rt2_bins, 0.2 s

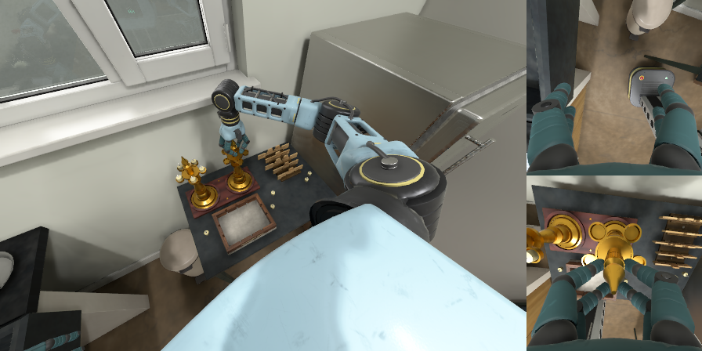R 525 -293 267, 1 0 -100, -13 -99 -1, 21, tips 19 -19 131, 19 19 131, -19 13 129, -19 -12 129. L 338 394 210, 0 0 -100, 0 -100 0, 112, tips 19 66 131, 19 -66 131, -19 -66 131, -19 66 131. Base. Head -43 55. Camera 105 -48 765, 42 -39 -82, -68 -73 0

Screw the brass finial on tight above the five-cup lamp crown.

0 130 133 128 128 129 61 240 128 128 128 128 128 128 128 128 128 128 128 128 128 128 128 128 128 128 0 128 128 128 128 128 128 128 128 128 128 128 128 128 128 128 128 128
